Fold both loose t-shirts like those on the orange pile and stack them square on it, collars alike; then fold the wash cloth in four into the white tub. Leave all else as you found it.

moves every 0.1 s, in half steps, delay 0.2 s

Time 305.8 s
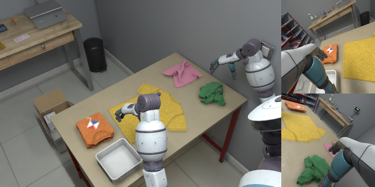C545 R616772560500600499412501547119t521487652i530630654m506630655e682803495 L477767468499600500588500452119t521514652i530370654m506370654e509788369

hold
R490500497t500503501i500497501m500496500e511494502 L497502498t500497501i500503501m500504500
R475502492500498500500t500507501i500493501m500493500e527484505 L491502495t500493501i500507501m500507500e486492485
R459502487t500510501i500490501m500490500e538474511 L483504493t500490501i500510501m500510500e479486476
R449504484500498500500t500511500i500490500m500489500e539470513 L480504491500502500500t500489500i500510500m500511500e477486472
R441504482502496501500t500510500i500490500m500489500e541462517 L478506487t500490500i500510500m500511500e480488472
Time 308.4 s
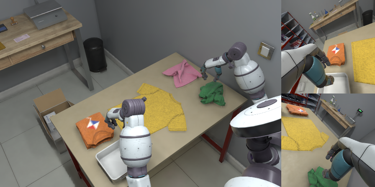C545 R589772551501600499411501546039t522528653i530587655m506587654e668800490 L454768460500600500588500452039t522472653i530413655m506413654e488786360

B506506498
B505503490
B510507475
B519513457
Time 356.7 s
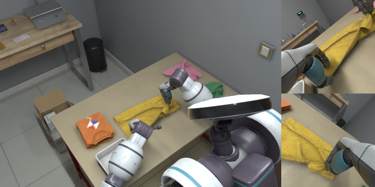C545 R527798532513598486446519582000t518548653i527560654m506561655e617809482 L481817483496600509542510410039t521472653i530412654m506412654e441793354

hold
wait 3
L499502502
L498504503498500499500t500497500i500503500m500504500
L499504506t500496500i500504500
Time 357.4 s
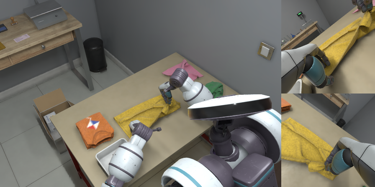C545 R527798532513598486446519582000t518548653i527560654m506561655e617809482 L481818483496599509541510410039t521472653i530412654m506412654e441794354

L498504508497500498500m500504500
L496504507t500496500i500504500m500505500
L496504507497500501500t500496500i500504500
L497504505i500504500m500505500
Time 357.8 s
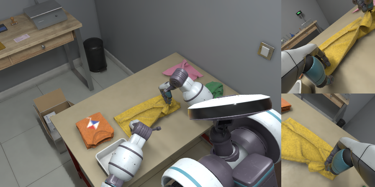C545 R527798532513598486446519582000t518548653i527560654m506561655e617809482 L481819484498600507541507409032t521469653i530416654m506417654e441793355

L497504505498500499500t500496500i500504500m500505500
L495504504t500496500i500504500m500505500
L495504504498498499500t500496500i500504500m500505500
L497504505t500496500i500504500m500505500
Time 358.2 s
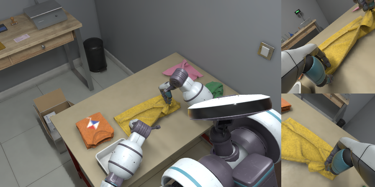C545 R527798532513598486446519582000t518548653i527560654m506561655e617809482 L481819485498600506541506409024t521466653i530421654m506422654e441793357

Lt500495500i500504500m500505500
Lt500495500i500504500m500505500
Lt500495500i500504500m500505500
Lt500494500i500504500m500505500
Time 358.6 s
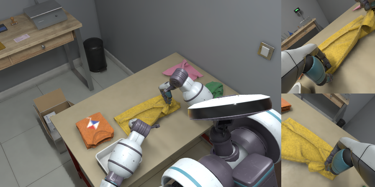C545 R527798532513598486446519582000t518548653i527560654m506561655e617809482 L480819485498600505542505409015t521463653i530426654m506428654e441793358

Lt500494500i500504500m500505500
Lt500494500i500505500m500505500
Lt500494500i500505500m500505500
Lt500493500i500505500m500505500
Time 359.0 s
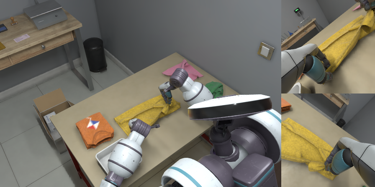C545 R527798532513598486446519582000t518548653i527560654m506561655e617809482 L480819485498600505542505409005t521458654i530431655m506434655e441793358

Lt500493500i500505500
Lt500492499i500505499
Li500504499
Lt501490497i500505498m501503498
